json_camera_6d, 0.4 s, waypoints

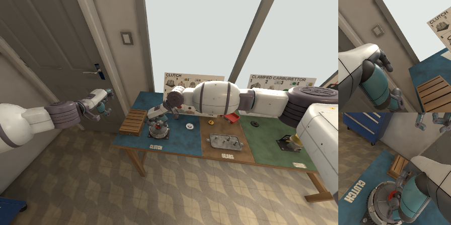R -77 82 699, 0 70 71, -99 -8 8, 20, tips 23 29 134, 25 86 135, 9 54 93. L -334 -46 648, 6 26 96, -10 96 -25, 31, tips 24 -22 135, 24 -94 137, 8 -55 93. Base. Head 6 46. Camera 648, 0 -70 -72
{"right": {"position": [-0.077, 0.082, 0.699], "rotation": [-0.115, 0.709, -0.696, -0.993, -0.081, 0.081], "gripper": 0.020, "thumb": [0.023, 0.029, 0.134], "index": [0.025, 0.086, 0.135], "middle": [0.009, 0.054, 0.093]}, "left": {"position": [-0.334, -0.046, 0.648], "rotation": [0.993, 0.081, -0.085, -0.100, 0.963, -0.250], "gripper": 0.031, "thumb": [0.024, -0.022, 0.135], "index": [0.024, -0.094, 0.137], "middle": [0.008, -0.055, 0.093]}, "base": [0.000, 0.000, 0.000], "head": [0.109, 0.799]}

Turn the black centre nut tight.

{"right": {"position": [-0.057, 0.061, 0.718], "rotation": [-0.117, 0.711, -0.693, -0.993, -0.083, 0.082], "gripper": 0.019, "thumb": [0.025, 0.031, 0.133], "index": [0.025, 0.086, 0.135], "middle": [0.009, 0.054, 0.093]}, "left": {"position": [-0.334, -0.046, 0.646], "rotation": [0.993, 0.081, -0.084, -0.099, 0.964, -0.248], "gripper": 0.031, "thumb": [0.024, -0.022, 0.135], "index": [0.024, -0.094, 0.137], "middle": [0.008, -0.055, 0.093]}, "base": [-0.001, 0.000, 0.002], "head": [0.107, 0.799]}
